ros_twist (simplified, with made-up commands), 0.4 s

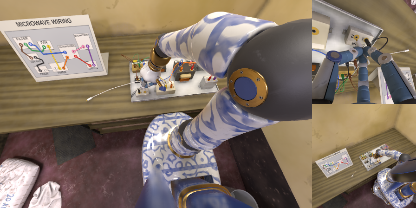R 335 165 942, 3 38 -93, 5 93 38, 0, tips 0 -12 146, 6 1 149, -5 0 149. Base. Head -7 66. Camera -1 144 1455, 41 -5 -91, -12 -99 0

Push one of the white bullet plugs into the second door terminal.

twist: {linear: {x: -0.006, y: -0.004, z: -0.024}, angular: {x: 0.17, y: -0.07, z: -0.01}}
gripper: {position: 0.000}
thumb: {thumb_x: 0.000, thumb_y: 0.000, thumb_z: 0.000}
index: {index_x: 0.000, index_y: 0.000, index_z: 0.000}
middle: {middle_x: 0.000, middle_y: 0.000, middle_z: 0.000}
cmd_vel: {linear: {x: 0.000, y: 0.000}, angular: {z: 0.000}}
head: {pan: 0.00, tilt: 0.00}
